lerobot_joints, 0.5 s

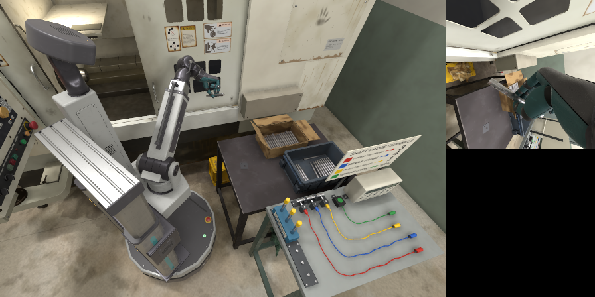R joints -22 125 34 -42 -99 3, 531 55 320, -10 -51 -85, 99 -14 -2, 8, tips 15 36 121, 22 59 122, 7 60 122, -7 29 64, -17 31 57. Torso joints 408. Base. Camera -235 -574 1020, 53 38 -76, 62 -79 3
{"j1.pos": -22.2, "j2.pos": 124.9, "j3.pos": 33.5, "j4.pos": -41.5, "j5.pos": -99.2, "j6.pos": 2.8, "grip.pos": 9, "thumb_x.pos": 15.2, "thumb_y.pos": 36.3, "thumb_z.pos": 121.4, "index_x.pos": 22.5, "index_y.pos": 59.1, "index_z.pos": 122.2, "middle_x.pos": 6.6, "middle_y.pos": 60.3, "middle_z.pos": 122.1, "ring_x.pos": -7.5, "ring_y.pos": 28.7, "ring_z.pos": 63.6, "little_x.pos": -17.1, "little_y.pos": 30.6, "little_z.pos": 56.8, "t1.pos": 408.2, "forward.pos": 0.0, "left.pos": 0.0, "turn_left.pos": 0.0}

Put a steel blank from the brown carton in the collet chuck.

{"j1.pos": -42.7, "j2.pos": 131.1, "j3.pos": 20.9, "j4.pos": -47.7, "j5.pos": -108.3, "j6.pos": -0.6, "grip.pos": 0, "thumb_x.pos": 17.3, "thumb_y.pos": 56.4, "thumb_z.pos": 113.0, "index_x.pos": 21.1, "index_y.pos": 46.9, "index_z.pos": 118.1, "middle_x.pos": 5.9, "middle_y.pos": 51.3, "middle_z.pos": 118.1, "ring_x.pos": -7.9, "ring_y.pos": 28.9, "ring_z.pos": 62.3, "little_x.pos": -16.2, "little_y.pos": 30.7, "little_z.pos": 58.0, "t1.pos": 408.2, "forward.pos": 0.0, "left.pos": 0.0, "turn_left.pos": 0.0}
